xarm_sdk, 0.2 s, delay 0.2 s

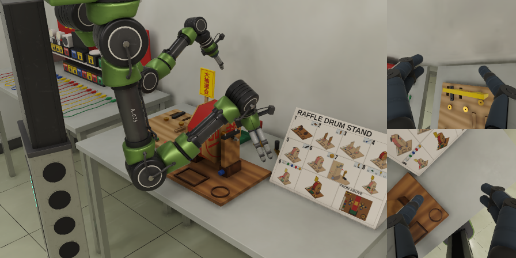R 516 -217 243, 34 -13 -93, -34 -94 1, 101, tips 0 -60 145, 12 58 147, -12 58 147. L 726 481 337, 49 60 -63, 26 -79 -55, 98, tips 0 58 146, 12 -57 147, -12 -57 146. Base. Camera -217 -1250 905, 39 82 -43, 90 -44 -3
right.set_servo_cartesian([516.0, -216.6, 243.3, 179.6, -21.4, -19.6])
right.set_gripper_position(682)
right.move_thumb(0.0, -59.7, 145.5)
right.move_index(11.5, 58.4, 146.6)
right.move_middle(-11.5, 58.5, 146.5)
left.set_servo_cartesian([725.9, 481.4, 337.0, -138.7, -33.2, -7.5])
left.set_gripper_position(661)
left.move_thumb(0.0, 58.2, 145.6)
left.move_index(11.5, -56.9, 146.8)
left.move_middle(-11.5, -57.2, 146.5)
base.move(0.0, 0.0, 0.0)

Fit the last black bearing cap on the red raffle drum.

right.set_servo_cartesian([516.0, -216.5, 243.3, 179.6, -21.4, -19.6])
right.set_gripper_position(686)
right.move_index(11.5, 58.7, 146.5)
right.move_middle(-11.5, 58.8, 146.4)
left.set_servo_cartesian([702.6, 548.6, 294.6, -163.0, -32.2, 36.7])
left.set_gripper_position(668)
left.move_thumb(0.0, 58.5, 145.6)
left.move_index(11.5, -57.1, 146.7)
left.move_middle(-11.5, -57.8, 147.2)
